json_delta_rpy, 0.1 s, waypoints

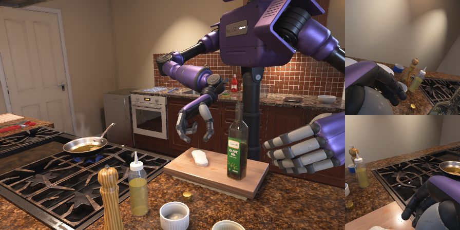R 478 342 113, 4 59 -81, 100 -7 0, 35, tips 27 39 205, 27 124 207, 11 76 130, -17 71 116, -38 68 105. L 308 688 209, 51 -71 -48, -82 -58 -2, 89, tips 26 -24 218, 37 -140 219, 7 -140 219, -22 -141 212, -48 -144 191. Camera 794 1336 504, -20 -95 -25, -98 21 -3

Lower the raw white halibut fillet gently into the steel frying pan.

{"right": {"position": {"x": 0.2, "y": 0.0, "z": 0.0}, "rotation": {"roll": 0.2, "pitch": 0.1, "yaw": 0.0}, "thumb": {"thumb_x": -0.1, "thumb_y": -0.1, "thumb_z": 0.0}, "index": {"index_x": -0.1, "index_y": 0.2, "index_z": 0.0}, "middle": {"middle_x": -0.1, "middle_y": 0.3, "middle_z": -0.1}, "ring": {"ring_x": 0.6, "ring_y": -0.2, "ring_z": -0.1}, "little": {"little_x": 0.4, "little_y": 0.1, "little_z": 0.1}}, "left": {"position": {"x": -0.2, "y": -0.5, "z": -0.7}, "rotation": {"roll": 0.0, "pitch": 0.1, "yaw": 0.0}, "thumb": {"thumb_x": 0.1, "thumb_y": 0.2, "thumb_z": 0.0}, "index": {"index_x": -0.7, "index_y": -0.6, "index_z": 0.0}, "ring": {"ring_x": 0.0, "ring_y": -0.2, "ring_z": 0.0}, "little": {"little_x": 0.0, "little_y": -0.2, "little_z": 0.0}}}
